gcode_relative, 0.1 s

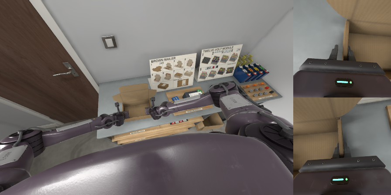R 469 -125 27, 58 -2 -81, -3 -100 0, 9. L 471 108 32, 56 -2 -83, -3 -100 0, 26. Base. Head -12 58. Camera 122 -14 778, 52 -11 -85, -21 -98 0

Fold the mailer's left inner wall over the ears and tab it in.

T1 G91 G1 X8.8 Y-0.2 Z1.1 A0.0 B0.1 C0.4 S6.8
T2 G91 G1 X7.7 Y0.7 Z-0.1 A0.0 B0.0 C0.0 S37.2
